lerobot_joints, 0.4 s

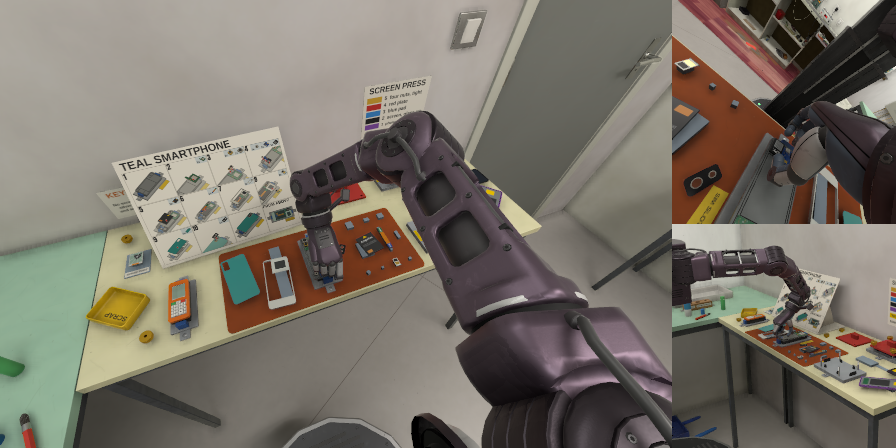R joints 93 16 -139 66 140 -81 -152, 456 -140 32, 0 0 -100, -100 0 0, 17, tips 14 18 91, 14 60 92, 5 36 62, -9 35 55, -18 33 50. Torso joints 615. Base. Head -20 49. Camera 125 -29 583, 62 -23 -75, -34 -94 0
{"j1.pos": 93.3, "j2.pos": 16.5, "j3.pos": -138.9, "j4.pos": 65.8, "j5.pos": 139.7, "j6.pos": -80.6, "j7.pos": -152.2, "grip.pos": 21, "thumb_x.pos": 13.5, "thumb_y.pos": 18.5, "thumb_z.pos": 90.8, "index_x.pos": 14.3, "index_y.pos": 59.8, "index_z.pos": 91.5, "middle_x.pos": 5.2, "middle_y.pos": 36.5, "middle_z.pos": 62.2, "ring_x.pos": -8.6, "ring_y.pos": 34.8, "ring_z.pos": 54.6, "little_x.pos": -18.2, "little_y.pos": 32.7, "little_z.pos": 49.7, "t1.pos": 615.4, "forward.pos": 0.0, "left.pos": 0.0, "turn_left.pos": 0.0, "pan.pos": -20.2, "tilt.pos": 48.6}

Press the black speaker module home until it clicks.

{"j1.pos": 93.9, "j2.pos": 16.8, "j3.pos": -138.7, "j4.pos": 66.4, "j5.pos": 139.6, "j6.pos": -80.9, "j7.pos": -151.8, "grip.pos": 22, "thumb_x.pos": 13.6, "thumb_y.pos": 18.5, "thumb_z.pos": 90.8, "index_x.pos": 14.0, "index_y.pos": 59.5, "index_z.pos": 91.5, "middle_x.pos": 5.2, "middle_y.pos": 37.0, "middle_z.pos": 62.0, "ring_x.pos": -8.6, "ring_y.pos": 33.8, "ring_z.pos": 55.3, "little_x.pos": -17.3, "little_y.pos": 32.8, "little_z.pos": 50.4, "t1.pos": 615.4, "forward.pos": 0.0, "left.pos": -0.1, "turn_left.pos": 0.0, "pan.pos": -20.1, "tilt.pos": 48.6}
